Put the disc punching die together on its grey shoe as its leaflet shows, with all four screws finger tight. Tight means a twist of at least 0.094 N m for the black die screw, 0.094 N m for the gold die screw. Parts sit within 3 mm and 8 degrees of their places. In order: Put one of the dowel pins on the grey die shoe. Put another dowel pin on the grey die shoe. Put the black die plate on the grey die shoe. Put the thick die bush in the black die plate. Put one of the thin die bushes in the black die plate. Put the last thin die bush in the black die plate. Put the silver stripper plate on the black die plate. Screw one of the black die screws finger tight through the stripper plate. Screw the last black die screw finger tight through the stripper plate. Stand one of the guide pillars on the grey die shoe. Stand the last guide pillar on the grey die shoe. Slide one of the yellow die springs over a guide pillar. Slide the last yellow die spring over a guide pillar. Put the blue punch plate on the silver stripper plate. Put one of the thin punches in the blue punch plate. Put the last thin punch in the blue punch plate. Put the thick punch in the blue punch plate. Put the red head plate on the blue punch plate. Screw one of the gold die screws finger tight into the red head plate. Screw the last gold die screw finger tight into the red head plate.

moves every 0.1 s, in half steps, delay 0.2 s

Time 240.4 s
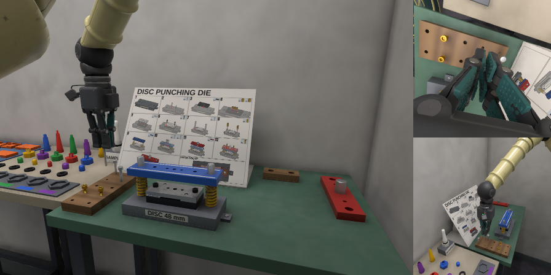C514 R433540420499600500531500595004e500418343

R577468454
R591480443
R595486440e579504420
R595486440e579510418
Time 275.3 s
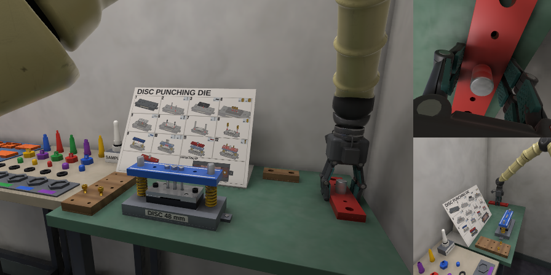C514 R586575399500600500597500474056e536434327

R498500500500500500490
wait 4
R498488500
R496472500
R488446499500498500500
R474430497500492500500
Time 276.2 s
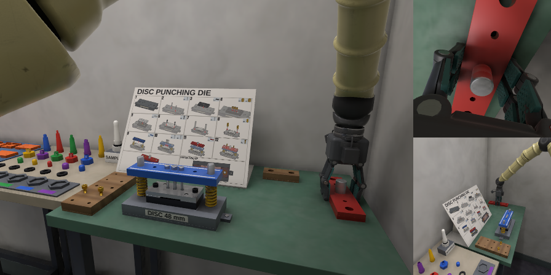C514 R586574399500600500597500474056e536434327

R450432495500480498500
R429446490500470498500
R415458489500464500500e480460464
R409462488500462500500e482464464
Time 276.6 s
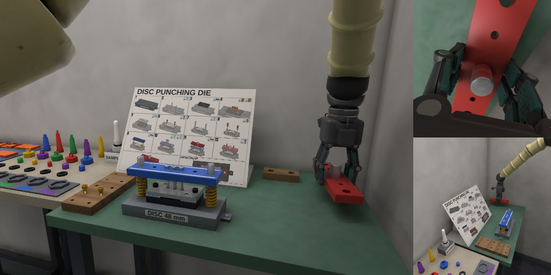C514 R579562398500600501599500484056e531425322

R409466486500462500500
R413470486500462500500
R411468488500462502500
R407466488498462502500
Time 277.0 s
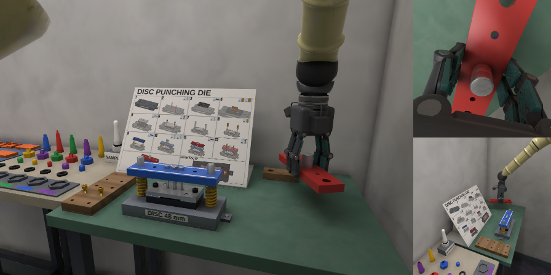C514 R560555396501600501599499512056e525416315

R409466486498464500500
R409466488500462500500
R411468488500462500500
R409468486500462500500e487480470
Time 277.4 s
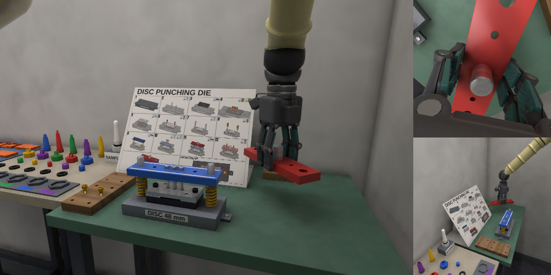C514 R540549393501600500592499540056e519409309

R409466488500462502500e489482469
R409466488500464502500e487484472
R409468488500464500500e487486474
R411468488500462500500e488486477
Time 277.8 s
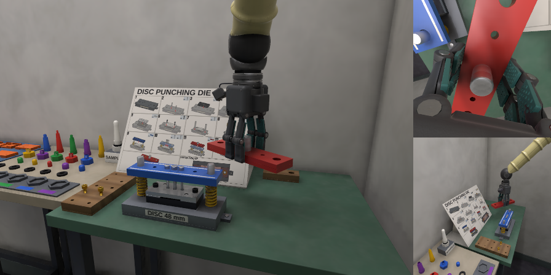C514 R521543391500600501576499565056e515404303

R409466488500462502500
R409468486500462502500
R411472486500462500500
R417476489500464500500
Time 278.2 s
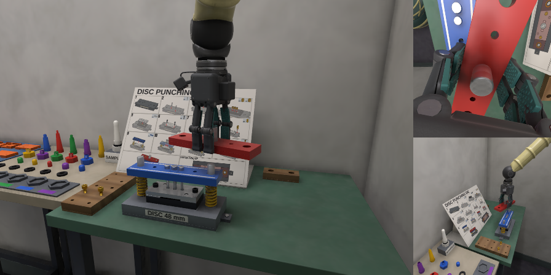C514 R501537389500600501555499583056e511400298

R432496493500472502500
R452516495500480502500
R474528497500490502500
R488528499
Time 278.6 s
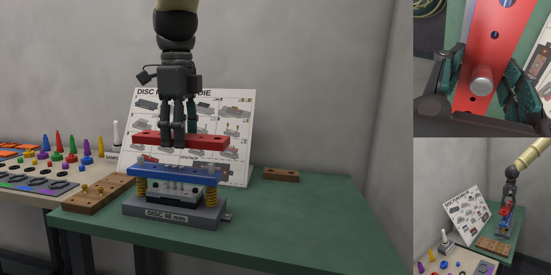C514 R485535387501600501532499595056e508398299

R494520499
R498510500
hold
hold
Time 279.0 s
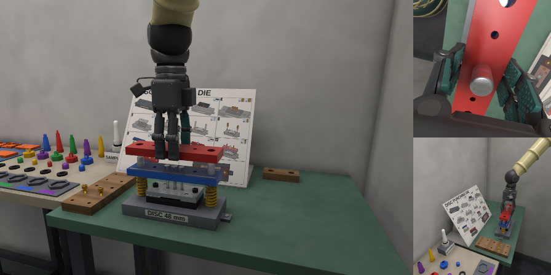C514 R483540387500600501531499595056e507399302

hold
R498498500
R496502500498500500500
R496506500498500502500
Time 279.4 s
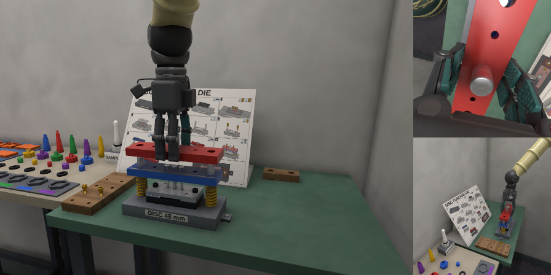C514 R483541386500600501531499595056e507399303

R498508502
R500508500
R500506500
R498506500
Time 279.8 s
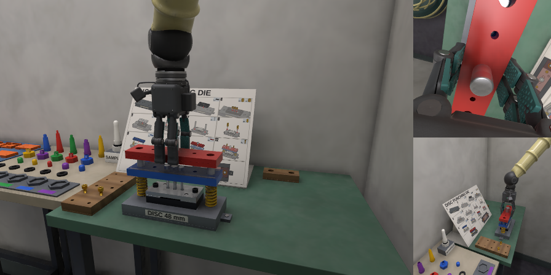C514 R483543387499600500531500595056e508400305

R498506500
R498508498
R498506498
R500506500
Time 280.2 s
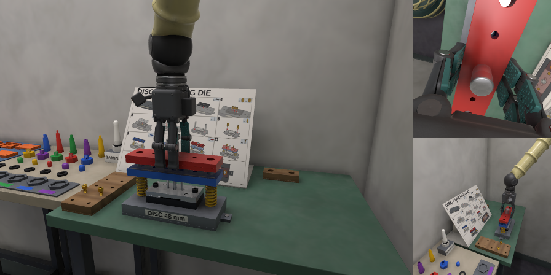C514 R483546387499600500531500595056e508401307

R500506500
R498508500
R498508500
hold
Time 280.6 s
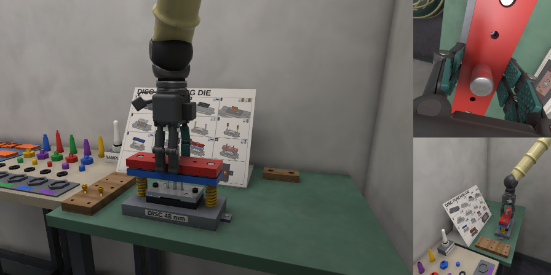C514 R483548387499600500531500595056e507401308

R500500500
hold
hold
R500496500
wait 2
R498496500
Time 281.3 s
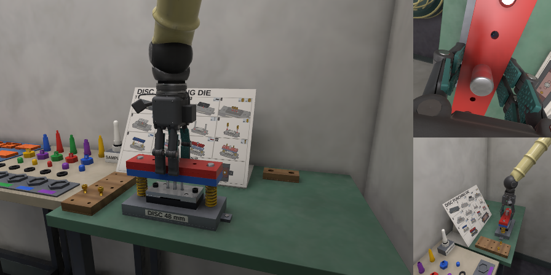C514 R483549387499600500531500595056e507402310

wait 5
R500500500500500500512
hold
hold
hold
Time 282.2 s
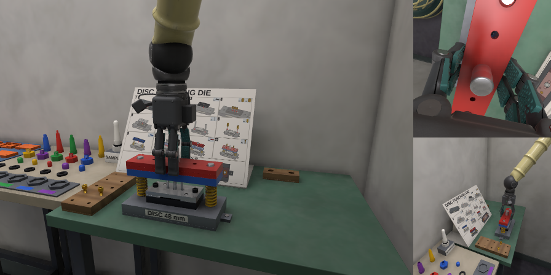C514 R483549387499600500531500595065e507402310

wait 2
R498492500
R498484498
R498470498
R498462500
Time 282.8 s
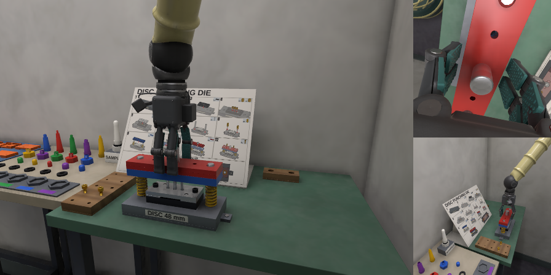C514 R483548387499600500531500595068e507401309

R500466500
R500476500
R500484500
hold
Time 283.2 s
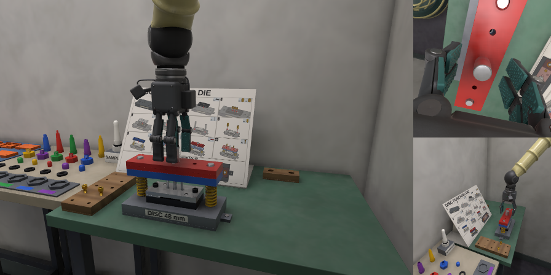C514 R483540386499600500531500595068e508400303

R498496500
hold
hold
hold
R498500502
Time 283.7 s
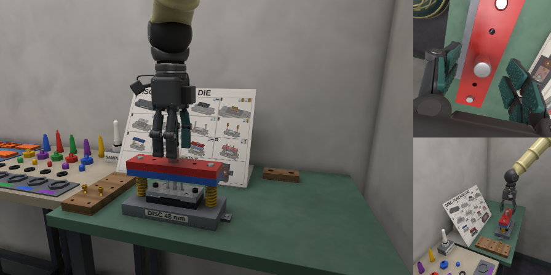C514 R483539387499600500531500595068e508399302

R485500506e495502510
R460500516500500498500e489502523
R433502523e484504540
R410504528500500498500e478508554
R394506531e477512562
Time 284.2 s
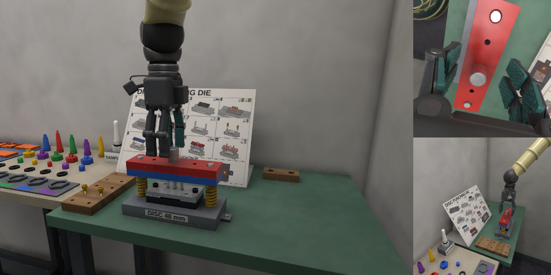C514 R477539389500600500531500595068e507400304

R384506528e477516566
R383506521e477518564
R390506512e482518556
R409506506502500504500e487518545
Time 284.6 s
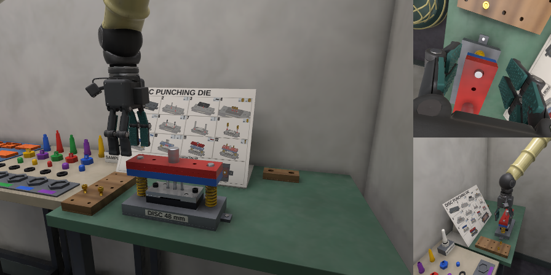C514 R451541396501600500531500595068e499402321

R435502503e493514529
R466500500
R488500499
R498500500
